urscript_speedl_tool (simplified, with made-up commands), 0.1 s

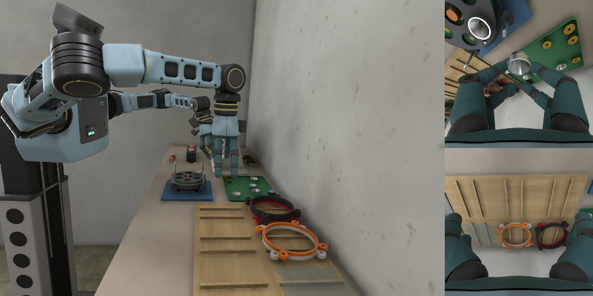R 11 189 611, 0 100 0, -9 0 100, 112, tips 19 -85 119, 19 84 120, -19 84 120, -19 -84 120. L -21 262 1033, 33 92 -20, 54 -1 84, 30, tips 18 23 131, 19 -23 131, -19 -11 128, -19 13 128. Base. Camera 422, 1 23 97, 100 -5 0

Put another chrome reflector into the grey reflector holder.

right: speedl(in_tool([0.000, 0.000, 0.000, 0.00, 0.00, 0.00]), a=5)
right: rq_move(0)
right: set_thumb([0.000, 0.000, 0.000])
right: set_index([0.000, 0.000, 0.000])
right: set_middle([0.000, 0.000, 0.000])
right: set_ring([0.000, 0.000, 0.000])
left: speedl(in_tool([0.097, -0.247, -0.035, 0.35, -0.01, 0.89]), a=5)
left: rq_move(220)
left: set_thumb([0.000, 0.000, 0.000])
left: set_index([0.000, 0.000, 0.000])
left: set_middle([0.000, 0.000, 0.000])
left: set_ring([0.000, 0.000, 0.000])
set_base([0.000, 0.000, 0.00])
